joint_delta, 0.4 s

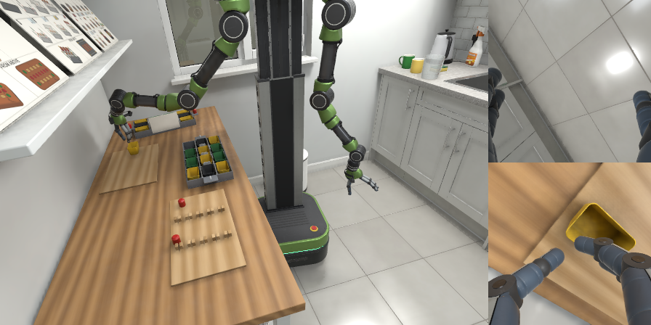R joints 97 35 65 -20 -65 -149, -38 -865 947, 0 1 -100, 59 81 1, 22, tips 0 -14 146, 12 13 147, -12 37 147. L joints 55 -14 55 0 -52 0, 195 382 552, 29 41 -86, -50 -71 -50, 126, tips 0 75 145, 12 -74 147, -12 -74 147. Torso joints 691. Base. Camera 1327 -294 1539, -85 3 -53, 10 99 -10

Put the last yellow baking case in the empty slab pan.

R499496502499505504499t500500500i500500500m500500500 L499500500500500501500 B500500500
